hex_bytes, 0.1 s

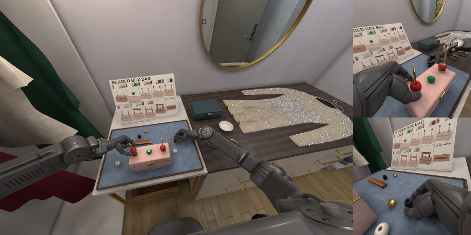R -3 601 408, -70 63 -33, -43 0 90, 9, tips 13 24 104, 13 53 106, 6 37 63, -8 34 56, -18 33 50. L -197 475 271, 57 82 -10, -17 -1 -99, 14, tips 13 -20 104, 13 -55 106, 6 -38 53, -8 -36 47, -18 -35 43. Base. Camera 1464, 0 71 71, 100 0 0

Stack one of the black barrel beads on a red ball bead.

800800800800800800FFF80083E7F68057CD7EB8007FF7ED8017FE7F18057F87F47EE80081A800800800D1D7FF81D8067FE7E4807800800800800800800800800800800800800
